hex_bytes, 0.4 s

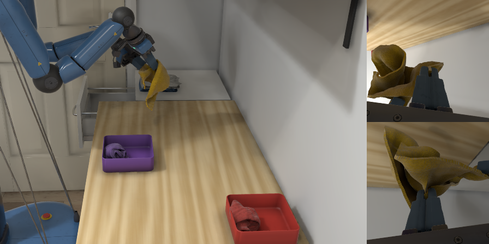R -91 536 1610, 44 83 33, -54 -5 84, 4. L -128 595 1730, 74 46 -48, 62 -23 75, 3. Base. Camera 1590, 1 43 90, 100 -3 0

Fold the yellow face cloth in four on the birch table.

84278783679C818649FFF7AF83077B79D91E73AFF2800800800
